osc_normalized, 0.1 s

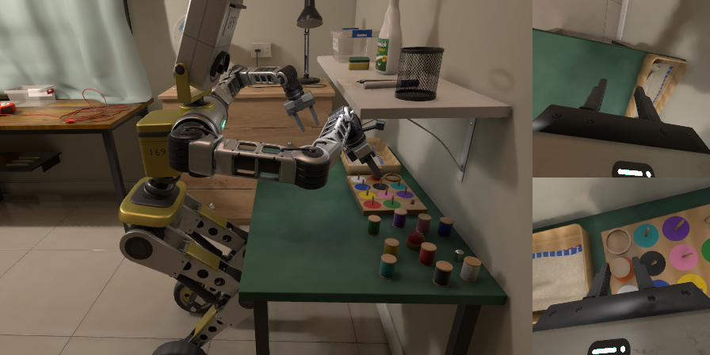R 582 -20 767, 58 -1 -82, -1 -100 0, 39. L 408 294 830, 42 -3 -91, 90 -6 42, 49. Base. Camera 246 -1012 1212, -1 91 -42, 100 0 -3

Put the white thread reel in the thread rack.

[-0.021, 0.001, 0.045, 0.000, 0.000, 0.000, 0.30, 0.000, 0.000, 0.000, 0.000, 0.000, 0.000, 0.11, 0.000, 0.000, 0.000]
